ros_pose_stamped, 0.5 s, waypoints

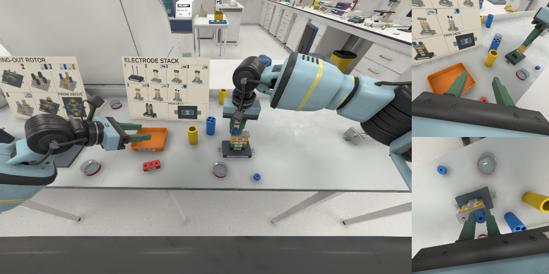R 533 -112 131, 0 0 -100, 11 99 0, 22. L 496 218 159, 57 -58 -57, -71 -70 0, 56. Base. Head 0 49. Camera 173 0 499, 66 0 -75, 0 -100 0
right_pose: {position: {x: 0.5326, y: -0.1121, z: 0.1306}, orientation: {x: -0.053, y: -0.999, z: 0.000, w: 0.001}}
right_gripper: {position: 0.0221}
left_pose: {position: {x: 0.4962, y: 0.2177, z: 0.1586}, orientation: {x: 0.819, y: -0.341, z: 0.426, w: 0.180}}
left_gripper: {position: 0.0556}
base: {forward: 0.0000, left: 0.0000, turn_left: 0.000}
head: {pan: 0.000, tilt: 0.849}

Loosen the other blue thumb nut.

right_pose: {position: {x: 0.5336, y: -0.1129, z: 0.1306}, orientation: {x: 0.378, y: -0.926, z: 0.001, w: -0.001}}
right_gripper: {position: 0.0001}
left_pose: {position: {x: 0.4971, y: 0.2171, z: 0.1588}, orientation: {x: 0.819, y: -0.341, z: 0.425, w: 0.180}}
base: {forward: 0.0001, left: 0.0002, turn_left: 0.000}
